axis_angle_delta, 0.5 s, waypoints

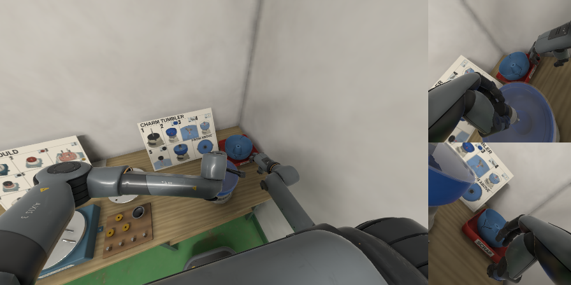R 468 -336 117, 30 -8 -95, 94 17 29, 46, tips 17 15 123, 26 78 124, 6 78 124, -13 40 67. L 436 -128 219, 0 1 -100, -93 37 1, 26, tips 18 -25 123, 25 -68 124, 6 -69 123, -13 -40 63. Base. Head -14 49. Camera 125 -20 770, 64 -16 -75, -25 -97 0

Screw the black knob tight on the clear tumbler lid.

right position: 0.1 0.0 0.0; rotation: -0.52 0.84 -0.19 0.1; gripper: 4.6; thumb: 0.0 0.0 0.0; index: 0.0 0.0 0.0; middle: 0.0 -0.1 0.0; ring: 0.0 0.0 -0.1
left position: 0.3 0.3 0.1; rotation: -0.01 0.01 -1.00 53.4; gripper: 1.1; thumb: -0.1 -1.1 -0.2; index: 0.0 0.5 0.0; middle: 0.0 0.5 -0.1; ring: 0.0 -0.1 -0.5
base: 0.0 0.0 0.0
